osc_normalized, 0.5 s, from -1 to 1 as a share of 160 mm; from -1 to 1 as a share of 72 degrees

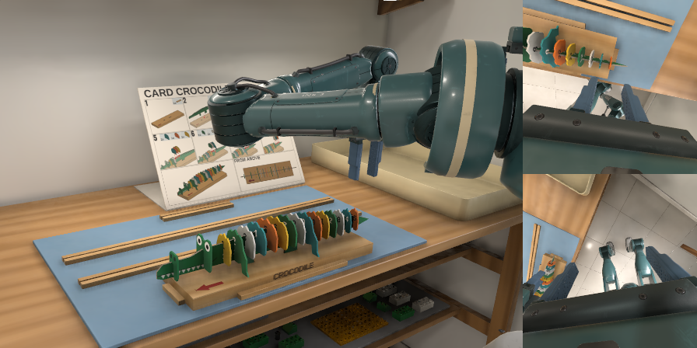R 415 39 329, 0 0 -100, 0 -100 0, 110. L 315 334 166, 1 1 -100, 75 -66 0, 40. Base. Camera -684 311 469, 93 21 -31, 24 -97 4

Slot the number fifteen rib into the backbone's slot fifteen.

[0.000, 0.000, 0.000, 0.000, 0.000, 0.000, -1.00, -0.048, -0.050, 0.149, 0.001, -0.003, 0.000, 0.26, 0.000, 0.000, 0.000]
